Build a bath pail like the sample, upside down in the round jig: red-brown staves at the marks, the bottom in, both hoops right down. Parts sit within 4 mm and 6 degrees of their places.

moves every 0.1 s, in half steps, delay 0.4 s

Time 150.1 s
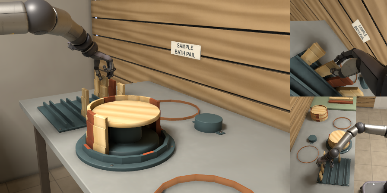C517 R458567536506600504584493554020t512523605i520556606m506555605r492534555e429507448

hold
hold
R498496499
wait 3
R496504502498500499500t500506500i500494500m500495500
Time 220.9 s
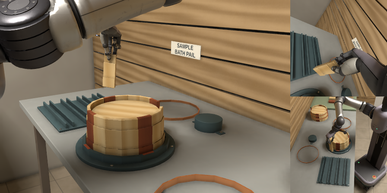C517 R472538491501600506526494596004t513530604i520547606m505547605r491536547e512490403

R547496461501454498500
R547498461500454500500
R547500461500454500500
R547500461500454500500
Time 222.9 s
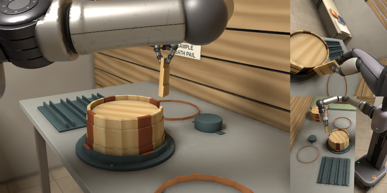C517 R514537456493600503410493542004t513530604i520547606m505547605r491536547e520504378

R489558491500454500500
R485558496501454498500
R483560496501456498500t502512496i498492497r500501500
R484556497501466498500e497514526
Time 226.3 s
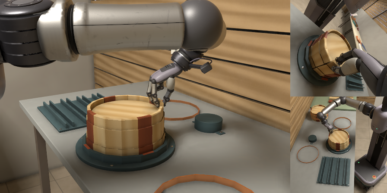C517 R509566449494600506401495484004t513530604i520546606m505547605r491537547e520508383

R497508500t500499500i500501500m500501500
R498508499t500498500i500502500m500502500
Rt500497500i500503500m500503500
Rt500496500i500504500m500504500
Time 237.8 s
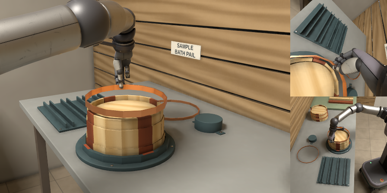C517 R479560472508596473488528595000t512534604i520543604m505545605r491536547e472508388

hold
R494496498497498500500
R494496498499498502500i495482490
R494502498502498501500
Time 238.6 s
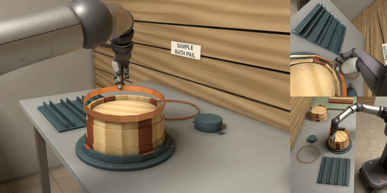C517 R479560472507597475488526596000t512534604i520543604m505545605r491536547e472508387

hold
R497498497500500500500
hold
hold
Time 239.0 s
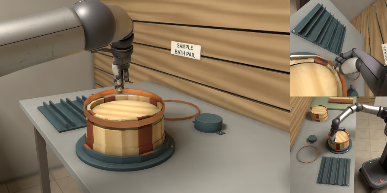C517 R479563472507597478487523596000t512534604i520543604m505545605r491536547e474509386

R500496500
R502498501
hold
hold
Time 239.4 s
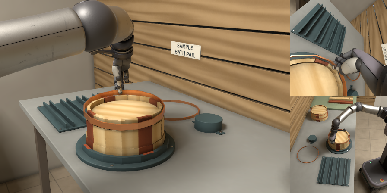C517 R479563472507597478487522597000t512534604i520543604m505545605r491536547e474509385

hold
R500498497
R500498497500498500500
hold
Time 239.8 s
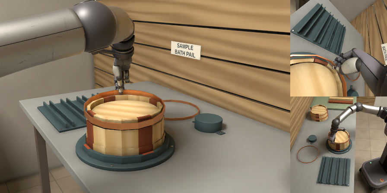C517 R479563472507597478487522597000t512534604i520544604m505545605r491536547e474509386

R500498497
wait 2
R498498499497498500500
R498498499
hold
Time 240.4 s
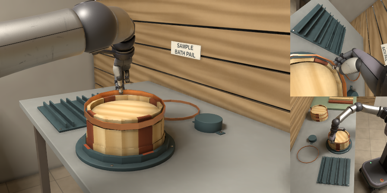C517 R479563472507598479486522597000t513534604i520544604m505545605r491536547e474509385

R498498499498498499500
hold
hold
hold
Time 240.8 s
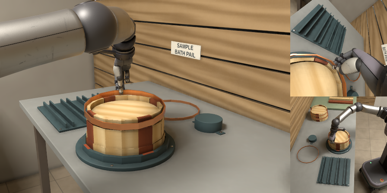C517 R480563472506598479486522596000t513534604i520544604m505545605r491536547e474510385

R498500499500500500500t503524488i497490496m499488494
Rt500499500i500499500m500499500
Rt500498500i500501500m500501500
Rt500498500i501502500m500503500
Rt500498500i500504500m500505500
R498498499t500492500i500508500m500509500r500499502
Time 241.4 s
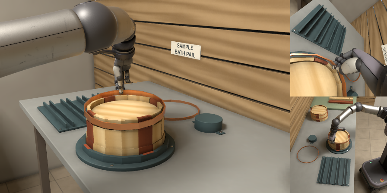C517 R479563472507598479485521597000t513534604i519545605m505545605r491536547e474510385

Rt500490500i500511500m500508500r500499504
Rt500492500i500507500m500506500r500499504
Rr500499505
Rt500499500r500499504
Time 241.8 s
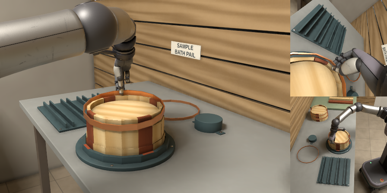C517 R480564472507598479485522596005t513531604i520548605m505549605r491536547e474510385

Rr500499504
hold
hold
hold
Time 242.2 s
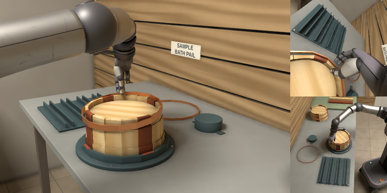C517 R480564472507598479485522596022t513522604i520556605m505556605r491534552e474510385

R497494500
R497490500
R496480499
R496470499
R497462497
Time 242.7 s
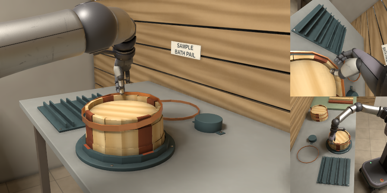C517 R480563472507598479485522596022t513522604i520556605m505556605r491533555e474510385

R498460499
R497466500
R497478500
hold
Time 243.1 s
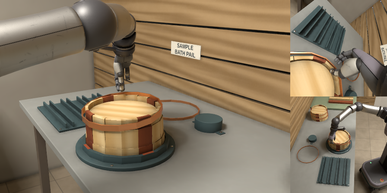C517 R480559472507598479485522596022t513522604i520556605m505556605r491533555e474508385

hold
hold
hold
hold
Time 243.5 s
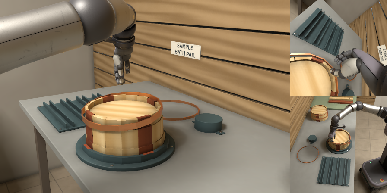C517 R480555472507598479485522596022t513522604i520556605m505556605r491533555e473506385

R496498499
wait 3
Rt500499500i500502500
Rt499492501i500510502m500506501r500499504
Rt499481502i499521502m499516502r500501521
Rt500473500i498525500m499525502r498523542
Rt501475498i498523497m498525500r498546542
Rm499519498r497554525
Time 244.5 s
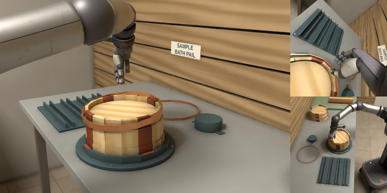C517 R480555472507598479485522596025t513520605i520559606m505557605r491533556e473506385

Rm499510498r500534506
Rt500497499r500516498
Rr501507498
R499498494502508501500
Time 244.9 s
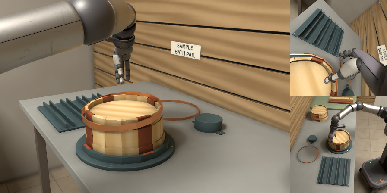C517 R480555472507598479485522596081t513492604i518588605m504586606r489572604e473506385

R507500485502522507500r500503500
R513500477504534508500
R517502473503540505500e518496461
R517502473504540501500
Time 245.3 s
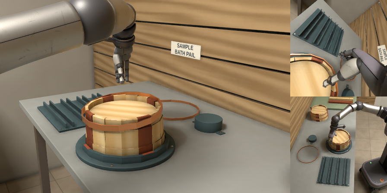C517 R480555472506598479486522597081t513490603i518589604m503590605r490589602e473506385

R517502473506540499500
R517500473506542499500
R517500473506542499500
R516502474504542498500
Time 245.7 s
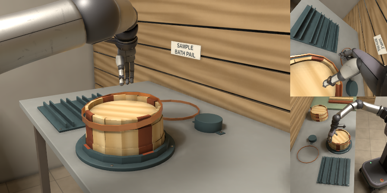C517 R482556467498598481507519598081t513489603i518589604m503590605r489590602e476505379

R516502474504542498500
R515502471505542497500
R515502471505542497500e506492474
R513504477504534498500
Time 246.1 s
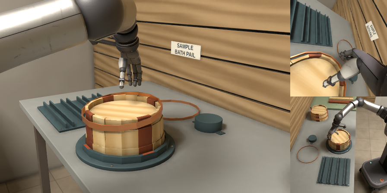C517 R486556463494599485531516594081t513489603i518589604m503590605r489590602e478502373

R507512488501520498500
R501516496
R497516500
R499512502
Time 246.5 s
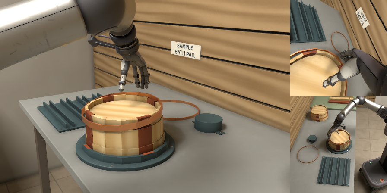C517 R489557458493599490554513584081t513489603i518589604m503590605r489590602e479500368

R502508501500500500500
R506506502
R509508505
R509510505
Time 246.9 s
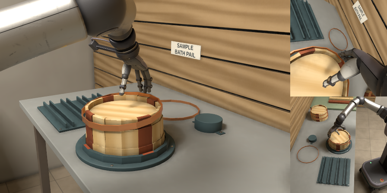C517 R489560458493599490556513582081t513489603i518589604m503589605r489590602e479500369

R507512503m499502500
R500508503
R497508500
R497506500
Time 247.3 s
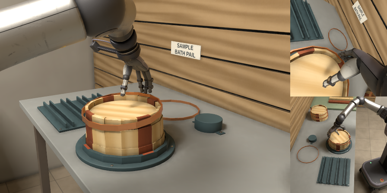C517 R491561459493599490557512582081t513489603i518589604m504589605r489590602e479501369

hold
hold
hold
R490494502505486497500
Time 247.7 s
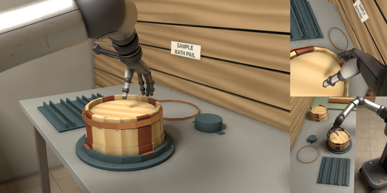C517 R491563459493599490556513582081t513489603i518589604m503590605r489590602e479502370

R484490507511472493500
R480488509513464493500
R478488511513460493500
R477490510511458496500
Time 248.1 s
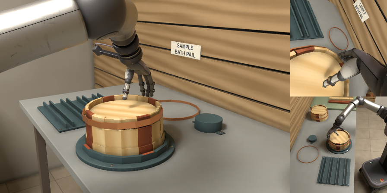C517 R491563459493599490555512583081t513489603i518589604m503590605r489590602e479502370

R475494506507458498500
R472496503504458498500e509520489
R472498500503456500500
R472498500503456500500
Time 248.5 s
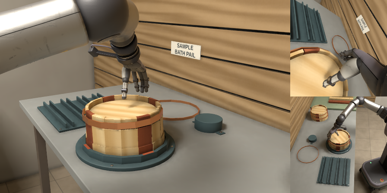C517 R488561461499600497534503594081t513489603i518589604m503590605r489590602e481503367

R473498502502456501500
R473498502500456500500
R473498502500456500500
R471498497500456500500
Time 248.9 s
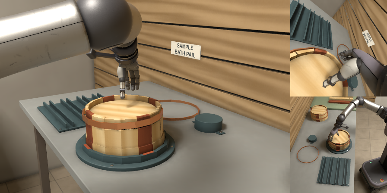C517 R483561462500600499509501600081t513489603i518589604m503590605r489590602e482506365

R472500493498456499500
R473500489497456497500
R472502487496456499500
R473502489496458499500
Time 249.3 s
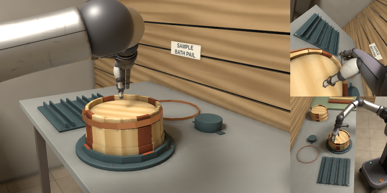C517 R479561462500600499482501598081t513489603i518589604m503590605r489590602e482509366

R473502489496458499500
R474502487495456496500e499516514
R474502487495456496500
R473504486495456496500
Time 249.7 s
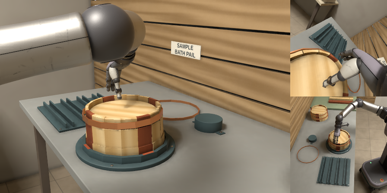C517 R475561460501600497457503590081t513489603i518589604m503590605r489590602e482511368

R473506486495458496500
R474512484495458493500
R478518482493460492500
R487520484495472493500
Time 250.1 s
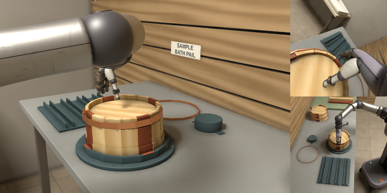C517 R471562457504600495435507575081t513489603i518589604m503590605r489590602e482513370

R497518488
R505512491
R506508492498500499500
R507504495497500497500
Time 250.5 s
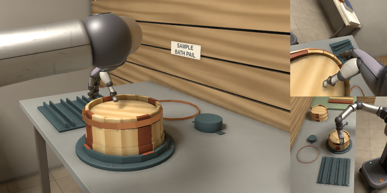C517 R467565455509599493419512558081t513489603i518589604m503590605r489590602e481514373

R507504495497500495500
R508504493495500493500m500498500
R507502495496500492500
R504502495m501497500
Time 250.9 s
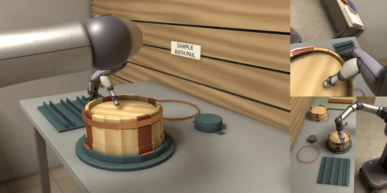C517 R468567453510599493418513556081t513489603i518590604m503591605r489590602e481514372

Rm501497501
R500502497498502499500i499498500
Rm500496501
hold
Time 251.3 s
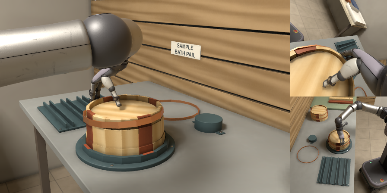C517 R470567453514599491419517556081t513489603i518590604m503592604r489590602e481514373

Rm500495501
Ri500501500m499494501
hold
hold
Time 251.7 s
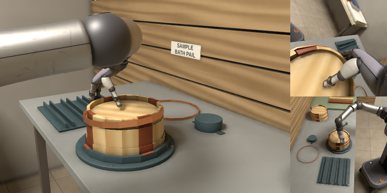C517 R470568452514598490419517556081t513489603i517588604m504592605r489590602e481514372

Rm500493501
hold
hold
Rm499492502
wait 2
Rm500491501
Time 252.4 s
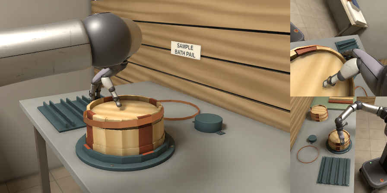C517 R470568452514598490419517556081t513489603i517589604m503591605r489590602e481514372

Rm500491501
hold
Rm500491501
hold
Rm500491501
Rm499490501
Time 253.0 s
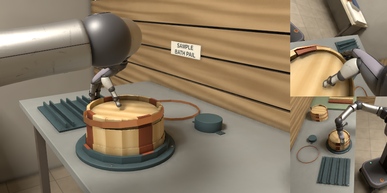C517 R470567452514599490419517556081t513489603i517589604m503591605r489590602e481514372

hold
hold
Rm500490501
hold
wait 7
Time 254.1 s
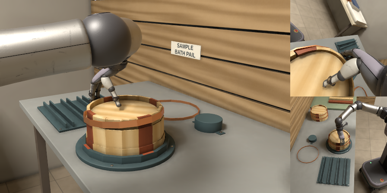C517 R470568452514599490419517556081t513489603i517589604m503589605r489590602e481514372

hold
hold
hold
Rm499492501
hold
hold
Rm500493501
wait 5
Rm499494501
hold
R500498500
hold
Rm500494501
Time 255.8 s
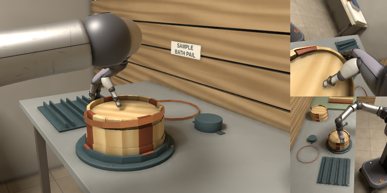C517 R470568452514598490419517556081t513490603i517589604m503589605r489590602e481514372

hold
hold
hold
hold
hold
hold
hold
Rm500495501
hold
hold
hold
hold
Rm499495501
hold
hold
hold
hold
Rm500495500
hold
hold
hold
hold
Rm499496500
hold
hold
Rm500496501
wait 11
Rm499497501
hold
hold
hold
hold
hold
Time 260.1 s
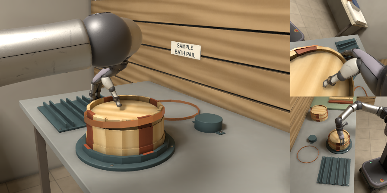C517 R470568452514598490419517556081t513490603i517589604m503590605r489590602e481514373

hold
hold
Rm500496500
hold
hold
hold
hold
Rm500497501
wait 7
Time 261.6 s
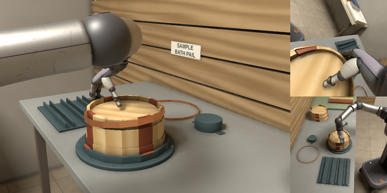C517 R470568452514598490419518556081t513490603i517589604m504590605r489590602e481514373

Rm500497500
hold
hold
hold
hold
hold
hold
Rm499497500
hold
hold
hold
Rm500497501
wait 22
R500500500
R501500498498500499500
R501500498498500496500
R503500497
Ri501499500
R501498498
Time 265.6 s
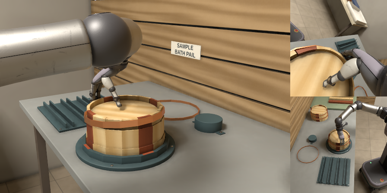C517 R470568452514598490419518556081t513490603i517589604m503590605r489590602e481514373

R496490502503500505500
R492478504510500513500m500494500
R497464500515500522500i500501500m500494500
R508456491519500528500m500501500
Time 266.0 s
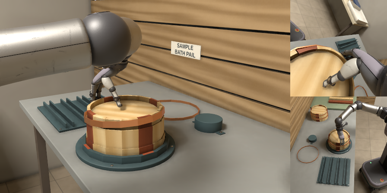C517 R470568452516598489419519556081t513489603i518589604m504592605r489590602e481513373

R540464473515500522500
R569480455m500503500e513518454
R591492444
R597498439502500501500
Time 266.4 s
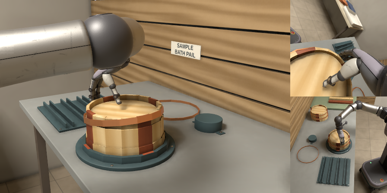C517 R470563452504600497418506557081t513489603i518590604m503587605r489590602e482514370

R598500438
R592498443502500501500
R564498459
hold
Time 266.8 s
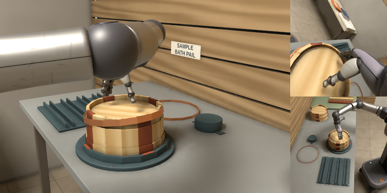C517 R484561444499600501418498557081t513490603i518590604m503589605r489590602e485517362

hold
hold
hold
hold
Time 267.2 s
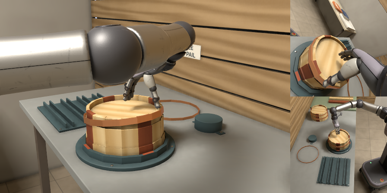C517 R497561436498600502418497557081t513489603i518590604m503589605r489590602e485517359

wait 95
R471498523498508499500
R443498546498516499500
R420498564498522499500e497496513
R414500569498524499500e495494519
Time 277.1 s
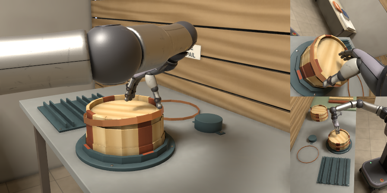C517 R497561436498600502418497557081t513489603i518590604m503589605r489590602e485517359

R414500569498526499500e494494526
R417500569498526496500e491488534
R426500564497526495500e490488535
R438506555493524492500e486482543
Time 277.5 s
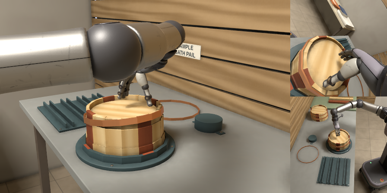C517 R488561444499600501424499564081t513489603i518590604m503589605r489590602e485516362

R462514541488526490500e485480542
R482524529480524484500e482484545
R495528519474518482500e478486549
R496532515469510478500
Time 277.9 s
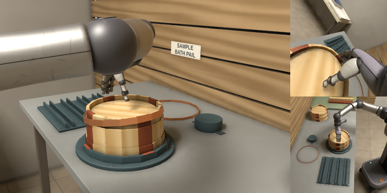C517 R474561456501600498435502576081t513489603i518590604m503589605r489590602e483514368

R494532511465504477500
R494530508466502478500
R496520502475500483500
R501510496486500489500
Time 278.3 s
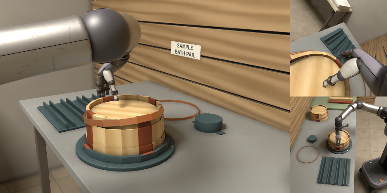C517 R471565460509598485446518582081t513489603i518590604m503589605r489590602e479511377

R505502491
R506500489497500497500
R505500491
R503498493
